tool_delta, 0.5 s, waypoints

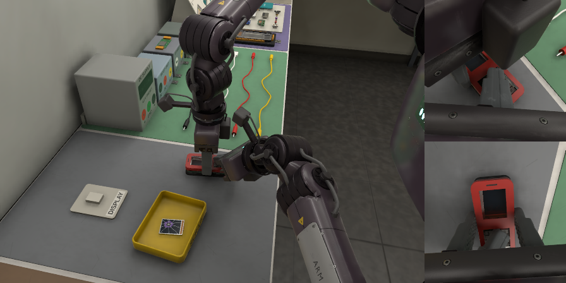R -2 517 545, 0 100 0, 7 0 100, 47. L 25 513 544, -51 62 59, 75 -1 66, 0. Base. Camera 544, 1 65 76, 100 -1 0

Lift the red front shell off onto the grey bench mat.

R501500497500499501490 L489498507500497501501 B499500500
